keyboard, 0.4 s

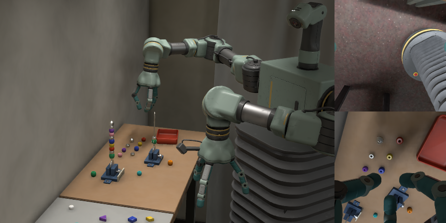R -73 684 1962, -12 99 -11, 96 9 -25, 28, tips 0 -22 147, 19 11 147, -19 11 147. L 139 642 1202, 0 100 0, -51 0 86, 142, tips 0 82 147, 71 -41 147, -71 -41 147. Base. Camera 844, 1 34 94, 100 -2 0

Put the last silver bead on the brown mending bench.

R> d18 r53 s70 k5 j5 x1
